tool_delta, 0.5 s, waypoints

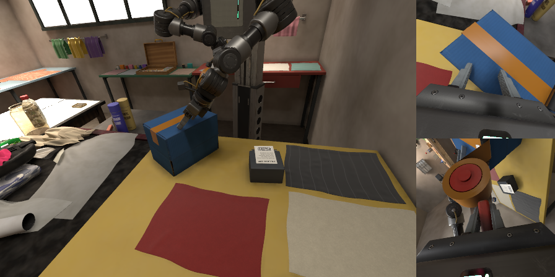R 53 241 930, 1 41 -91, 40 83 38, 22. L -126 357 682, -62 76 18, 29 0 96, 59. Base. Camera 1366, -4 54 84, 100 8 0

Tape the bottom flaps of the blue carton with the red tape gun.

R504500506496501503478 L492500508499498499501 B500500500
